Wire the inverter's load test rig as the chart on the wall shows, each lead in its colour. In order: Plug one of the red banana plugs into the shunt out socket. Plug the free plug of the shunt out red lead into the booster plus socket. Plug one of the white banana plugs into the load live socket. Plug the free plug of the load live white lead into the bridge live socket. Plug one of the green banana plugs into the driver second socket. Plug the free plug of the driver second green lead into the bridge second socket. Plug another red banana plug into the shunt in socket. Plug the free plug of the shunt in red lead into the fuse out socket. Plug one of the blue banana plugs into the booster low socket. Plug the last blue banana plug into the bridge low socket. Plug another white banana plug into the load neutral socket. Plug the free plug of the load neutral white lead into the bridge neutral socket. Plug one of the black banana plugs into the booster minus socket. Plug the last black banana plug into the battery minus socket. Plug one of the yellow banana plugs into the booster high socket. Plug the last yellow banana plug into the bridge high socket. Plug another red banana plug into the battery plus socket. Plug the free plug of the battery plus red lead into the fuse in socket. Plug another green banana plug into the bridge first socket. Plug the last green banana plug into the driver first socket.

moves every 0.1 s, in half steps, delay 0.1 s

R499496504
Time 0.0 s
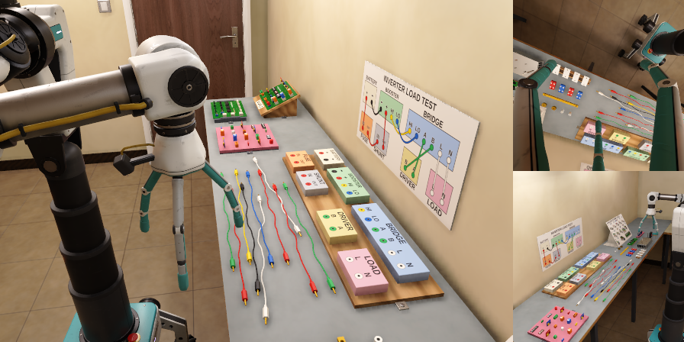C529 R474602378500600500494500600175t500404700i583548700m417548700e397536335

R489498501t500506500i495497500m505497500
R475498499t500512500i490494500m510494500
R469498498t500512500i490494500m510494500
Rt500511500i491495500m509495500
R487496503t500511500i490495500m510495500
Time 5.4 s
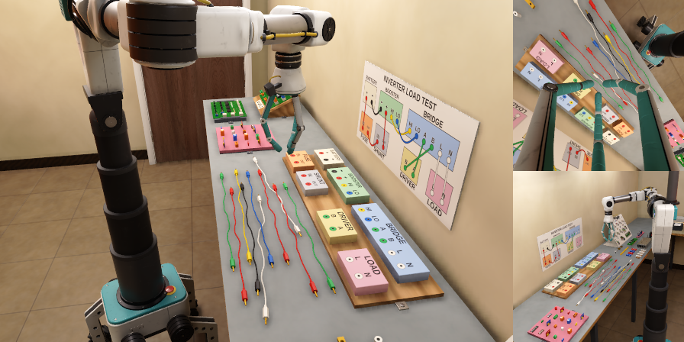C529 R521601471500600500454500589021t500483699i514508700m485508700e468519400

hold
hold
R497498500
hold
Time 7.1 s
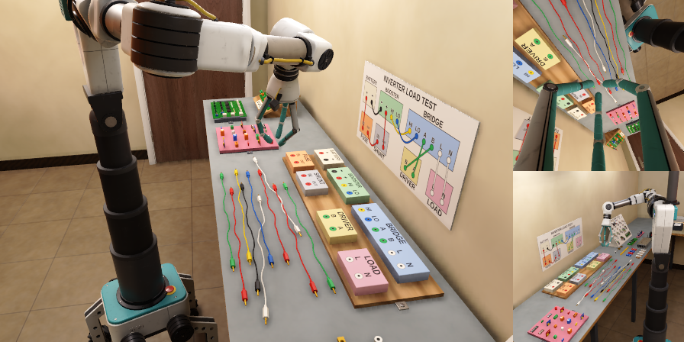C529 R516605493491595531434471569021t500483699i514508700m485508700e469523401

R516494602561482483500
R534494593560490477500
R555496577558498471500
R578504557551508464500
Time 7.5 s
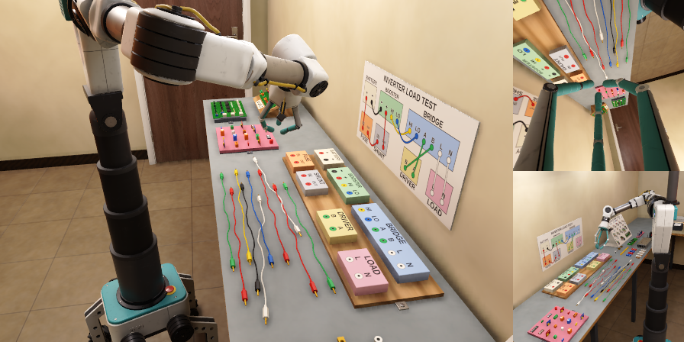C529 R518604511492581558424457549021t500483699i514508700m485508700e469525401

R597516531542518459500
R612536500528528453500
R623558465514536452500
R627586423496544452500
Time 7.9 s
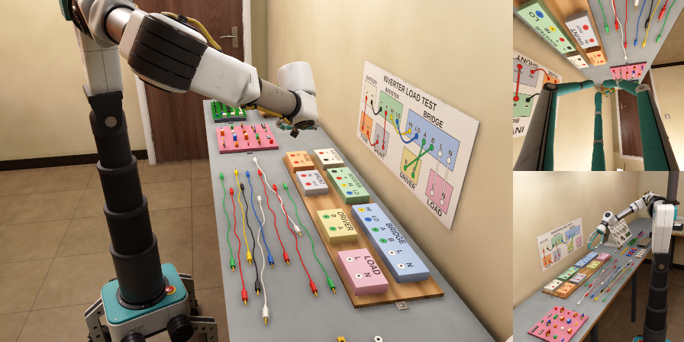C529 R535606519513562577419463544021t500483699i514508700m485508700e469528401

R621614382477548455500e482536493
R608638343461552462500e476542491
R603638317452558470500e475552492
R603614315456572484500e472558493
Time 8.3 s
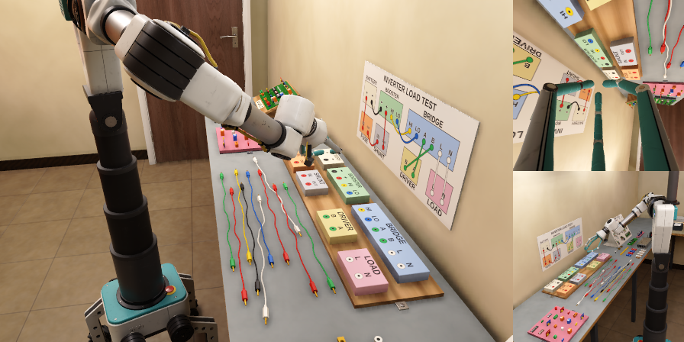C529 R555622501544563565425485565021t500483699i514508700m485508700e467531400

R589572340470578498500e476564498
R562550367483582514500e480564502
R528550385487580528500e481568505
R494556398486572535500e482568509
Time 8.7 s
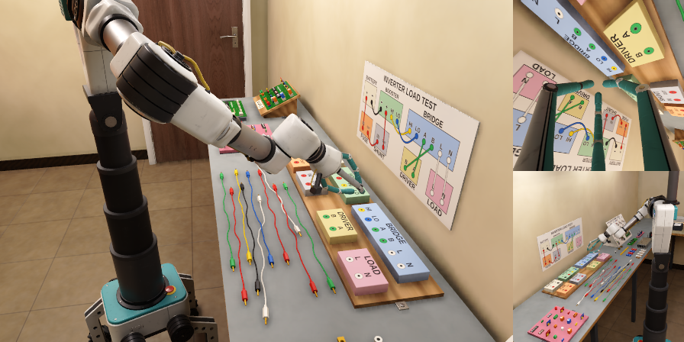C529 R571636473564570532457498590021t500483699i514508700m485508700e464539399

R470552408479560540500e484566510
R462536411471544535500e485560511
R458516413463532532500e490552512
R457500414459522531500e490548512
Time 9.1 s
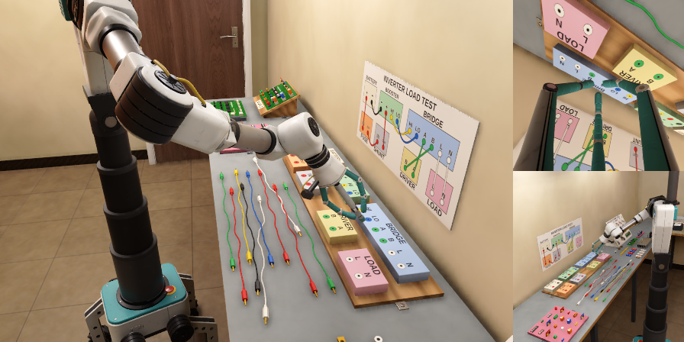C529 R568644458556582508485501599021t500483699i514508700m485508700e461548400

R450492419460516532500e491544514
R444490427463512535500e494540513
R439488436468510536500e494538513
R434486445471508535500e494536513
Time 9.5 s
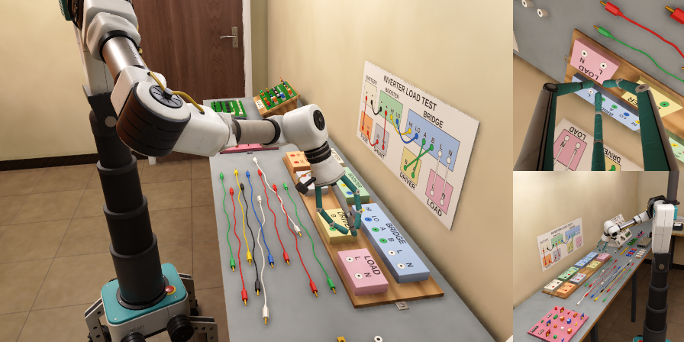C529 R559645442539590483493522597021t500483699i514508700m485508700e459555402

R435484453476506535500e494534513
R437484460480504533500e495530512
R442482467483502530500e497526510
R446484474485500527500e498522509
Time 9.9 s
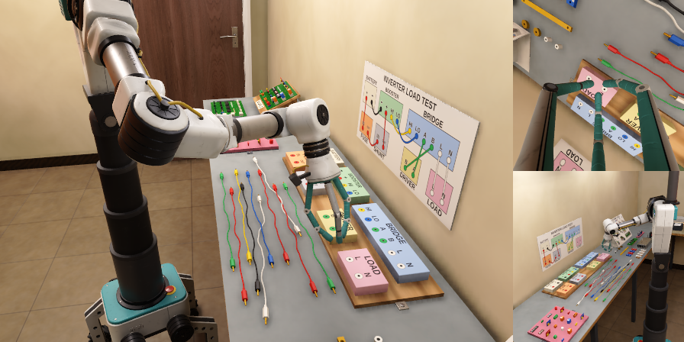C529 R548643434522593470490532594021t500483699i514508700m485508700e458560404

R453484479488500524500e499518510
R462486484491500521500e501514508
R471488488494500516500e502510507
R478490492495500512500e502508504
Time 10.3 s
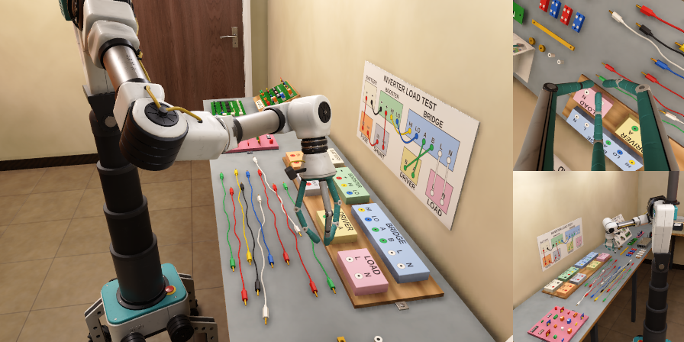C529 R541641430510593465486536592021t500483699i514508700m485508700e458563405

hold
hold
hold
hold
hold
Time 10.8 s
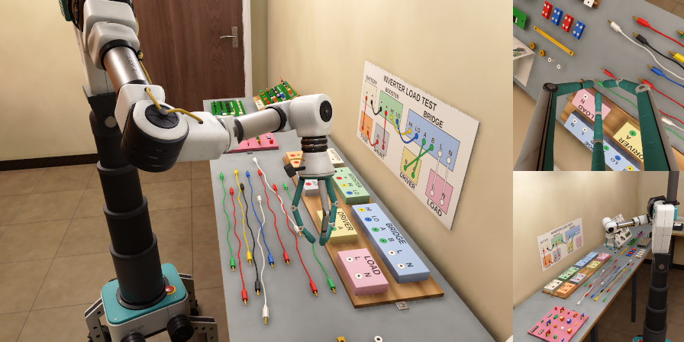C529 R539641429506593463484537591021t500483699i514508700m485508700e458564405

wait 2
R493518502
R492540504
R488570505
R488586505
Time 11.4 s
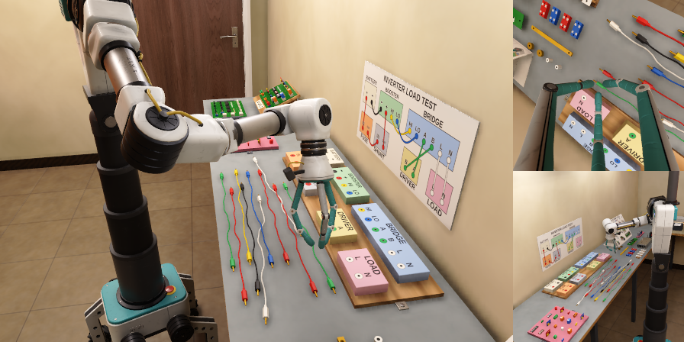C529 R538644429506593463484537591021t500483699i514508700m485508700e458565406

R485588506
R485580506500500497500
R486562507
R488550505
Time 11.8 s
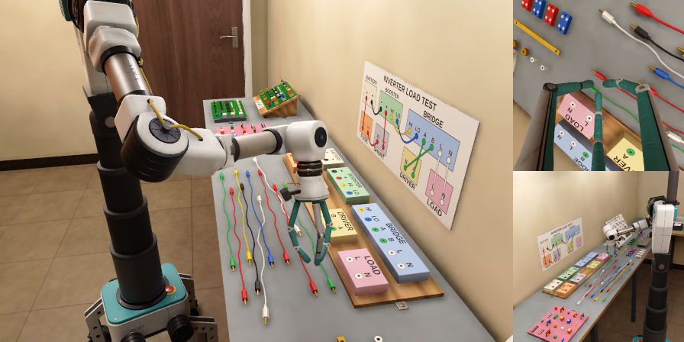C529 R536658430506593463485537591021t500483699i514508700m485508700e456571409

R488534505
R488524505
R489514504
hold
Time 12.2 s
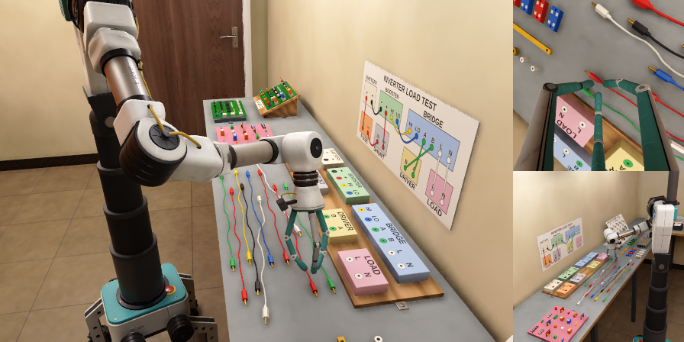C529 R535663431507593463485538591021t500483699i514508700m485508700e455574410

hold
hold
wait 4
R499502492
R501508483
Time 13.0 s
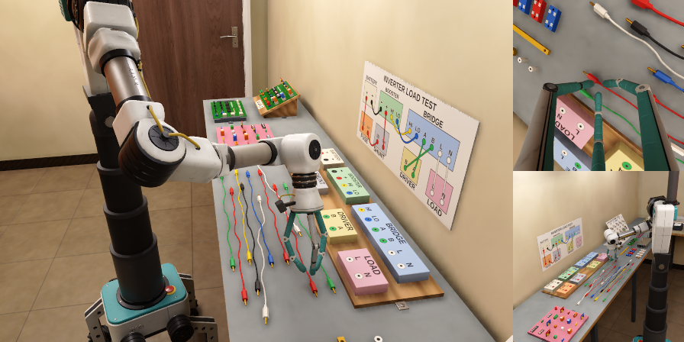C529 R535664431507593463485537591021t500483699i514508700m485508700e454574410

R502514473499502502500
R503518471
R503520474
R503522481
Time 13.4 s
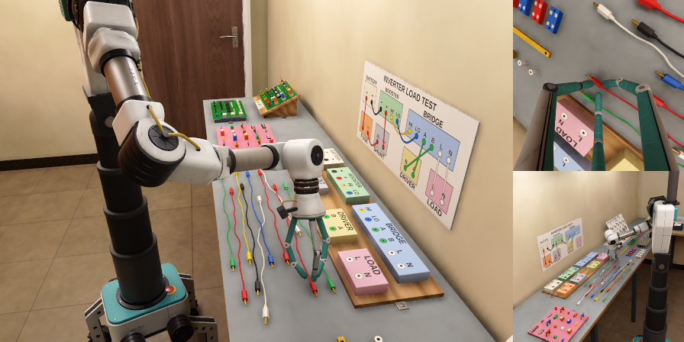C529 R535667427506593463485538591021t500483699i514508700m485508700e454574410

R499518489
R498516496
R498512499
R498512499
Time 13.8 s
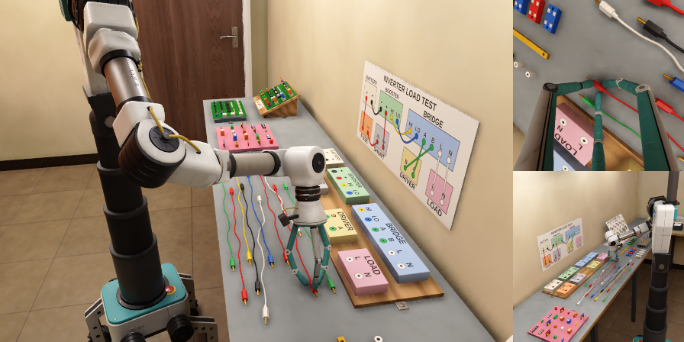C529 R536670425506593463485538591021t500483699i514508700m485508700e454575411

R498508493
R499506486
R497506485m499501500
Ri501501500
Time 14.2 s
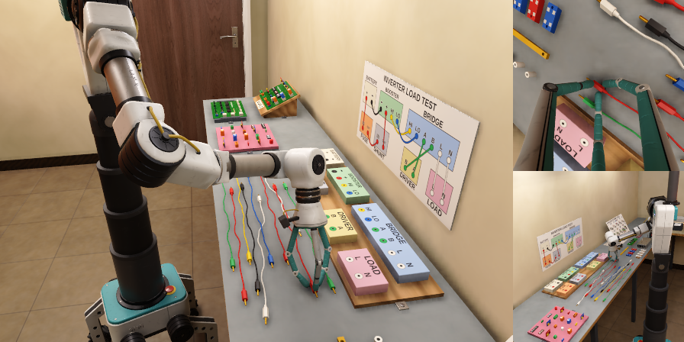C529 R536671424506593463485538591019t500483699i513508699m486507699e454575411

Rt500500501i502501501
hold
Ri502502501m498502501
Ri503502501
Ri500500501m500500501
R497506497493500499500i497498501m502498501
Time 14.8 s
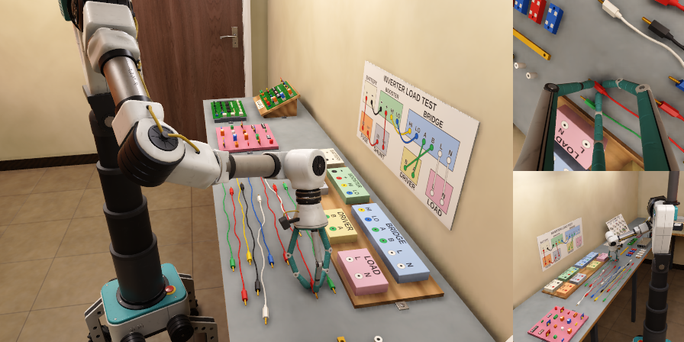C529 R536671423506593463485538591018t500484699i513508699m486508699e454575410

R497508497484500497500m503498501
R497510497477500496500i496498500m504498500
R497510497474500497500t500501500i499500500m500501500
R495510496478500498500t500509497i491496497m509496497
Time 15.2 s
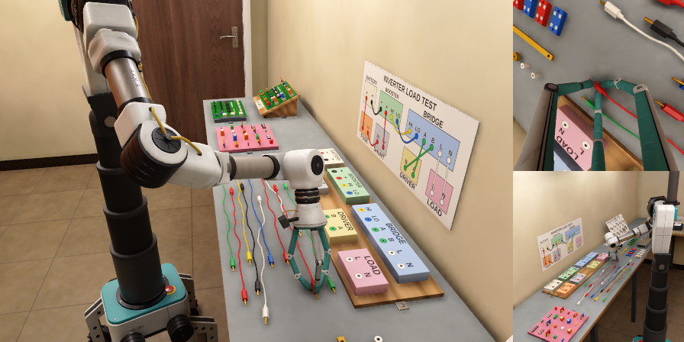C529 R536671422507589456486545588014t500483700i511505699m489505699e455577412

Rt500517494i482491493m518491493
Rt500522492i475487489m525487489
Rt500519493
R496500499i476488489
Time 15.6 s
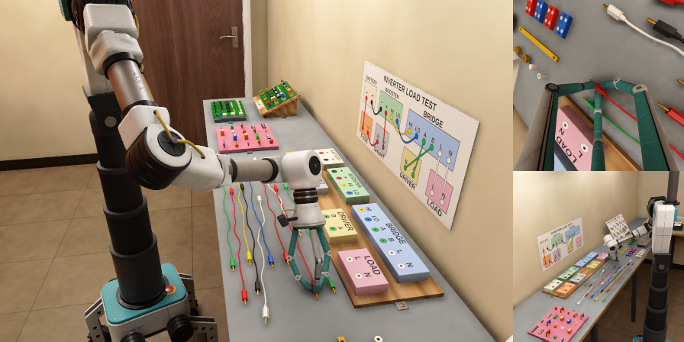C529 R536671422508586449486552585009t500488698i509504698m490504698e456579415

R496494499m524488489
R496484499
R494472501
R496458502
R496452502
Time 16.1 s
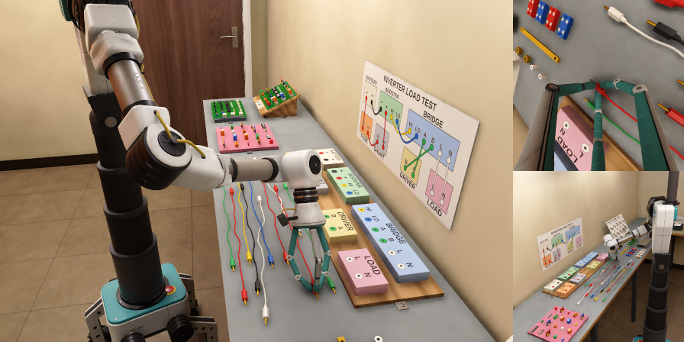C529 R536670421508586449486552585009t500488698i509505698m490505698e456578414

R499462502
R497476500
hold
hold
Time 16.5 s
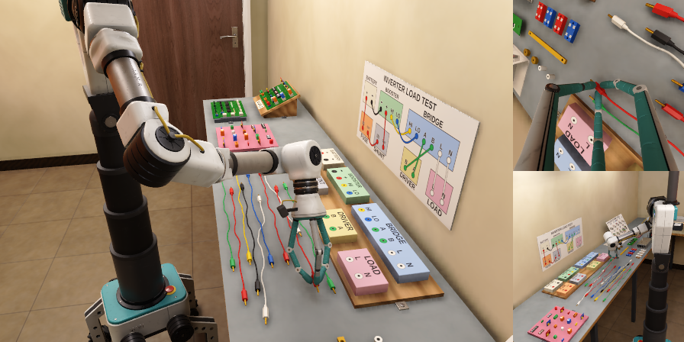C529 R536665421508586449486552585009t500488698i509505698m490505698e456575412

hold
hold
hold
R498474512
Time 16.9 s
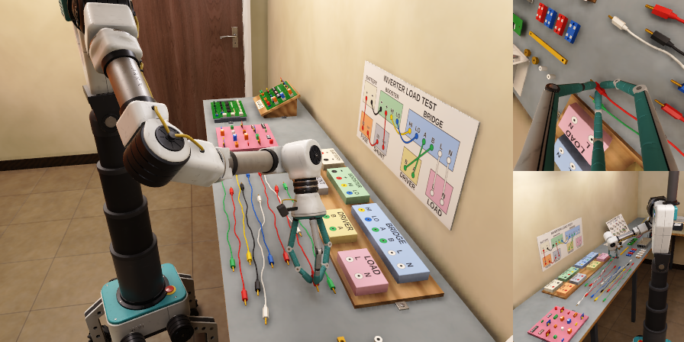C529 R536664421508586449486552585009t500488698i509505698m490505698e456575412

R501448521504502498500t500514495i479489491m521490491e502490494
R501412540511508496500t500512496i481491492m519492492
R501392558522514492500t500511496i483492493m517493493
R502388585536522488500t500507498i484493494m516494494
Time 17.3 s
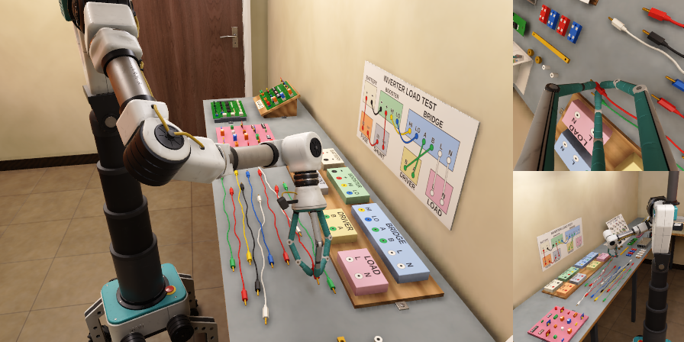C529 R536659424508587450487550586008t500490698i509504698m490505698e456574411

R504400610547530484500i484494494
R506428633555534484500t500506498i485494494m515495494
R506454649559536482500i485495494
R507474654561538480500m514495495e475576552
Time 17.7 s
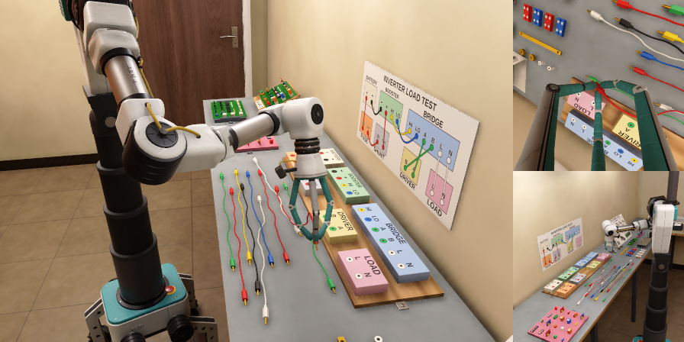C529 R537645437509593466500535594008t500490698i510505699m490505698e455574410

R506486656561538480500t500505499e467584558
R504490657561538480500e461588566
R503494659561538480500m515495494
R503496659562538479500
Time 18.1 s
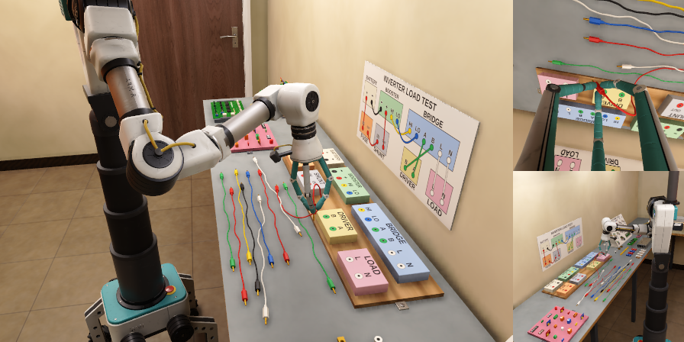C529 R539641466516599498524498597009t500489698i509505699m490505699e451586419

R505498660562538479500i485495494m515496494
R503498659562536479500
R502500660562536479500e425584602
R502502660561536480500e419580612
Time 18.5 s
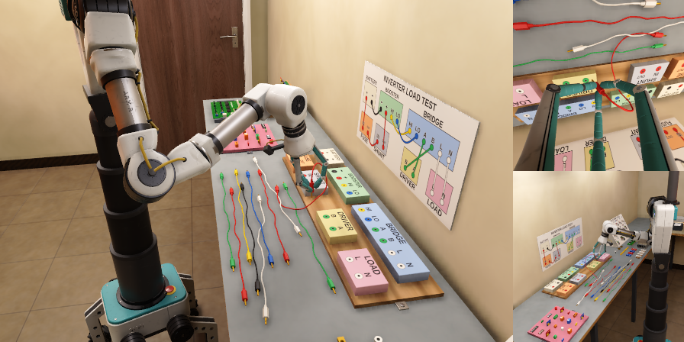C529 R541641492529592525540464584009t500489698i509505699m490505698e443599431

R501508657557534482500e417574621
R501520642547528484500
R503532622534520487500t500504498i485496494
R501544592520512491500
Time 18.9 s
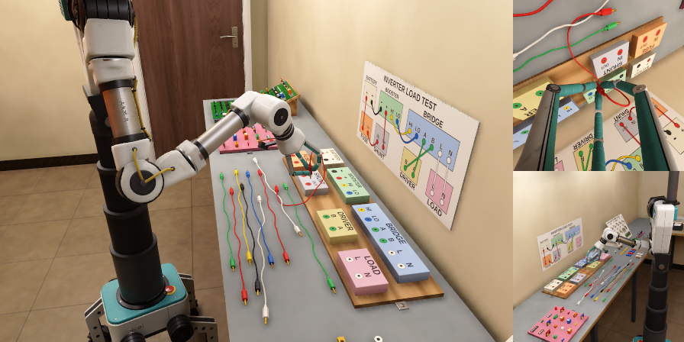C529 R543641518544578545549438561009t500489698i509505699m490506698e431611449

R500548565
R499548541t500504499i484496494
R498542524t500503500
R498532514
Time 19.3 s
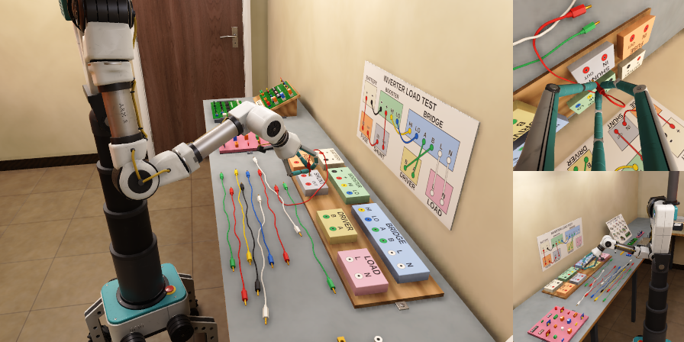C529 R544648531549572549550431552009t500489698i509505699m490506698e426615459

R498524509
R498514506m516496495
hold
hold
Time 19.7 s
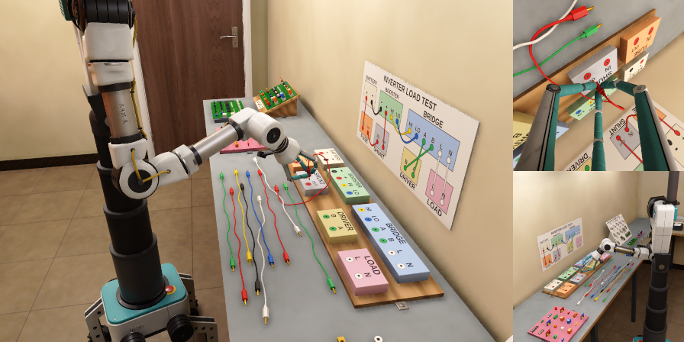C529 R544653533549572549550431552009t500489698i509505699m490505698e426615461

R497498500i484496494m516496494
hold
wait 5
R499500502492500506500t500503499
R499502502486500514500
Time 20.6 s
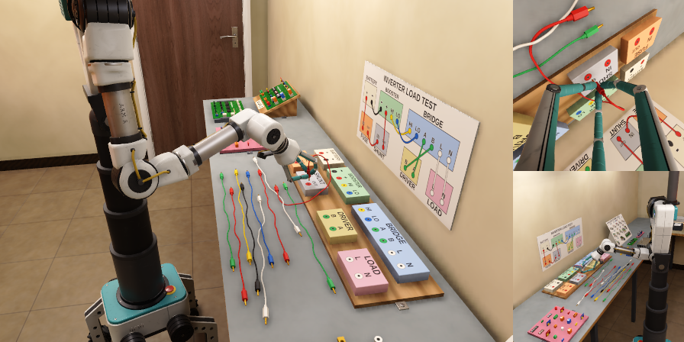C529 R544653533549572549550431552009t500489698i509506699m490506699e426615461

R500504503480500517500t500502499
R502504504483500517500m517497494
R502506504487500513500
R503506503
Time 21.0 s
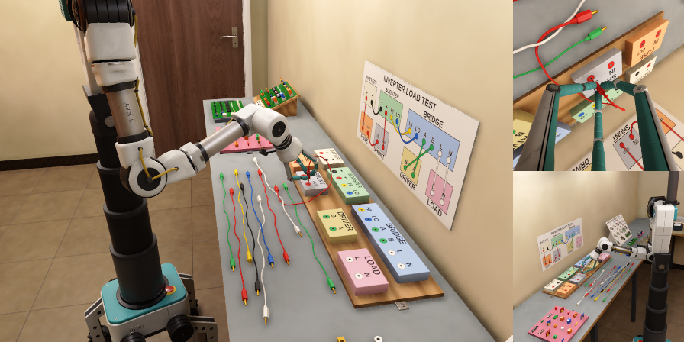C529 R544655533543579543555439557009t500489698i509506699m490506699e431615463

R502506501i484497494
R499506502497500503500t500502500m516496494
R497504503491500508500
R501500506483500517500i484496494
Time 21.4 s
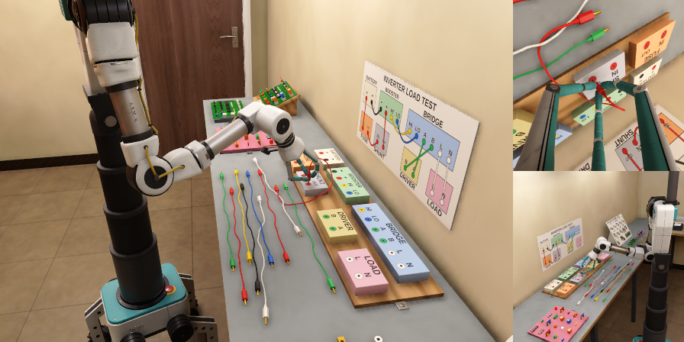C529 R544656532541582541557443559009t500489698i509506699m490506699e434615464

R504496508475500524500i483496494m517496494
R506494508471500528500m516496494
R505496507470500530500i484496494
R503494505471500528500
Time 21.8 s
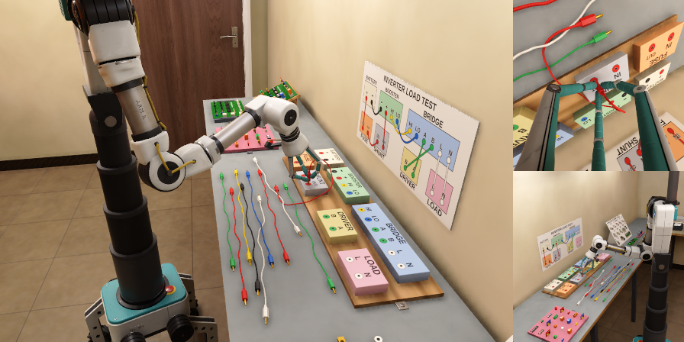C529 R545657533532589532562455564009t500489698i509506699m491506699e443614468

R502496504479500522500i484495494
R500496503
Rm516496494
hold
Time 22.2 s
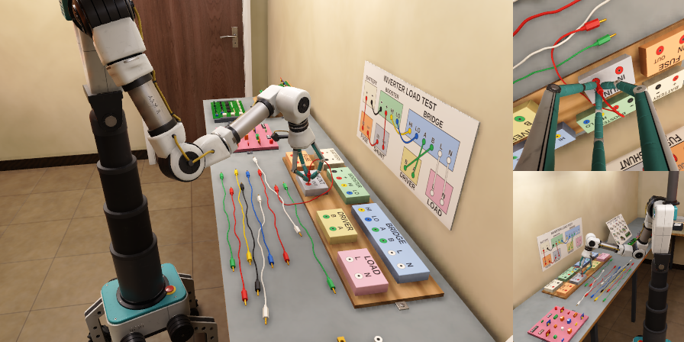C529 R545657533520596520566472569008t500489699i508506698m491506698e453611474

hold
hold
R497500500t500511496i474490489m525491489
R496502499t500522490i463483479m537484480
R496506499t500524489i460481477m540483477
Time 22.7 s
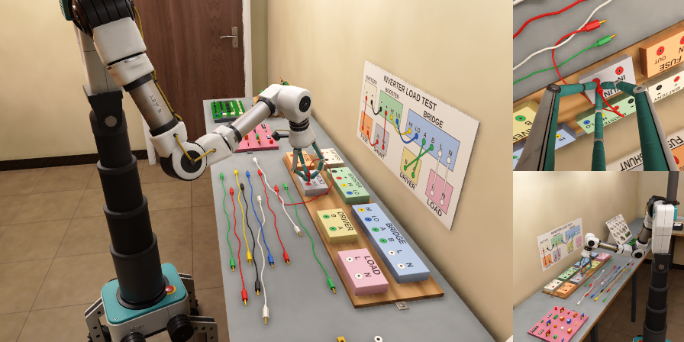C529 R545657533519596520567472569007t500490698i508506698m491506698e454611474

R497512500m541482477
R497520500t500521491i460480477
R497528500
R496532502
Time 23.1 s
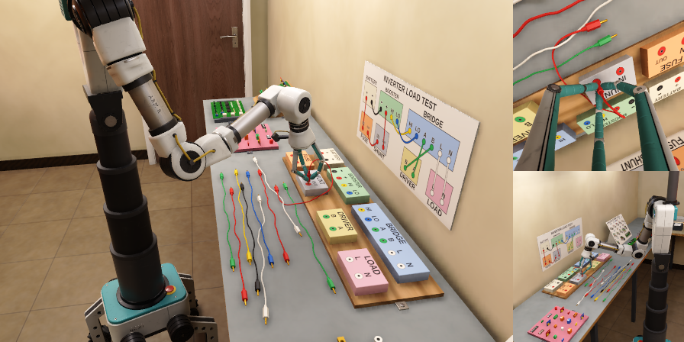C529 R545658533520596520567472569005t500493697i507507698m492506698e454611474

R494530501t500520492i461480478m540482478
R494528501
R497526500t500524489i465476479m535477479
hold
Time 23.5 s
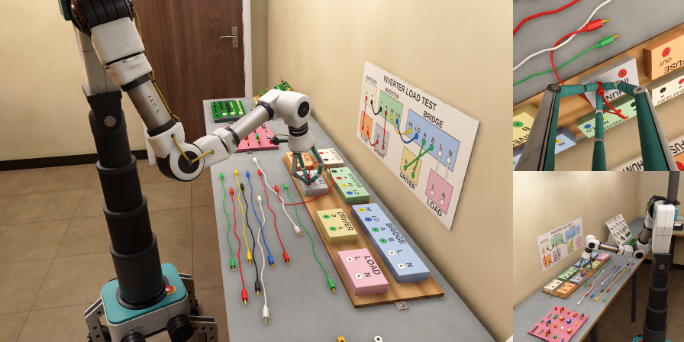C529 R544661533520596520567472569006t500493696i507507698m492507698e453611474

hold
hold
R497508500t500512495i481488491m519488491
R497500500t500500501i500500501m500500501
R497496500t500499500i501500500m499500500
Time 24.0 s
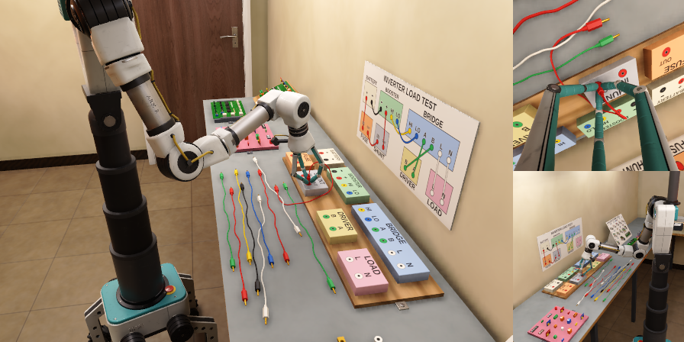C529 R544661533520596520566471569006t500493696i508507698m492507698e453611474

R497492500t500498500i501500500m499500500
Rt500498499i501500499m499500499
Rt500497500i501500500m499501500
Rt500497500i502501499m498501499
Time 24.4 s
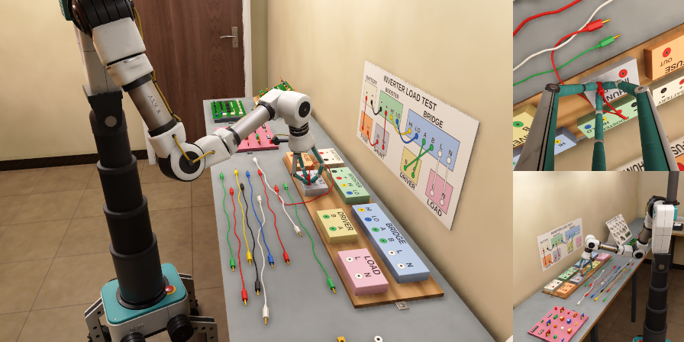C529 R544661533519596520567473569011t500491696i510508699m489508698e453611474

Rt500499500i501501500m499501500
Rt500499500i502501500m498501500
Rt500496502i503501501m497500501
R496494502t500494503i504500501m497500501
R493474502t500494503m497500501
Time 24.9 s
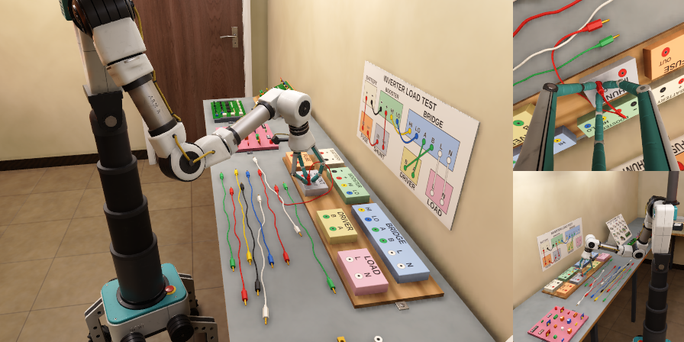C529 R544660533519596520567472569017t500488696i513510698m487509698e453611474

R490450502i502500501m498501501
R479414501502500501500t500498501
R464396499503502505500i501500500e505498512
R432422498508506512500t500499500
